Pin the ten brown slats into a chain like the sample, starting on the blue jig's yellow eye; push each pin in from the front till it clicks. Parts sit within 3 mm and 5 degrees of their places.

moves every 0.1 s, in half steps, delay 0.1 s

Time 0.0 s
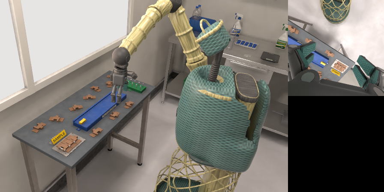C534 R482701544500600500481500402112e544597635

hold
B500500503
B500500510
B500500520
R500500498 B500500530
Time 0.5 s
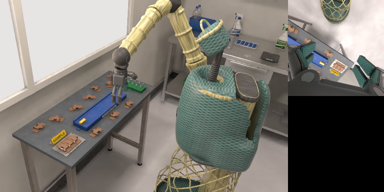C534 R482701542500600500482500402112e543597635

R501500496 B500500539
B500500547
B500500555
R500500498 B500500563
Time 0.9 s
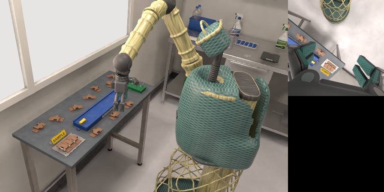C534 R484701527500600500494500400112e535597626

B500500567
B500500572
B500500576
R500500498 B500500578
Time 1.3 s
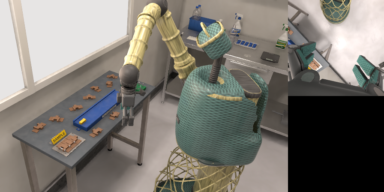C534 R495701497500600500517500401112e522597607

B500500580
B500500578
B500500577
B500500575
